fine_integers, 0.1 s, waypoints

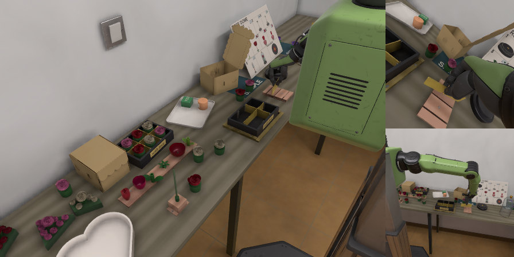R 362 -560 70, 0 -1 -100, 100 7 0, 0, tips 15 40 124, 24 51 126, 7 53 125, -10 42 56. Base. Camera 14 542 723, 46 -62 -63, -82 -57 -4
36151,-56012,7007,21394,22909,-78,0,1510,3962,12400,2392,5138,12551,652,5266,12499,-1021,4221,5604,0,0,0

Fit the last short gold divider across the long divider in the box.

38042,-52799,8704,18820,25034,-14,27,1611,5175,11976,2242,4569,12287,598,4752,12254,-1019,4224,5596,10,0,9
